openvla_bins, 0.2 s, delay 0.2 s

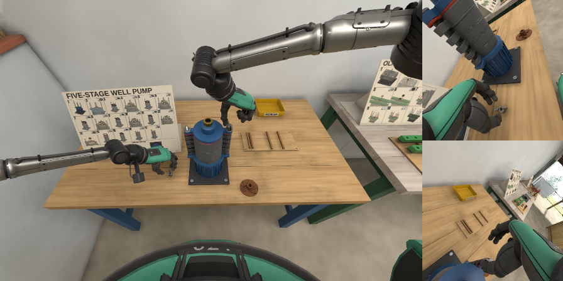R 77 -68 512, -1 63 78, 93 -29 24, 44, tips 15 14 125, 24 73 125, 6 72 125, -10 40 66, -21 39 60. L -178 117 643, 0 63 78, -81 45 -36, 28, tips 15 -25 125, 24 -68 125, 6 -68 125, -10 -40 66, -22 -39 60. Base. Head 0 49. Camera 626, 0 -63 -78

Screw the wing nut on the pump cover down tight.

128 133 124 128 120 118 84 127 131 128 128 128 128 128 128 128 128 128 128 128 128 128 128 128 128 128 128 128 72 128 128 128 128 128 128 128 128 128 128 128 128 128 128 128 128 128 128 128 128
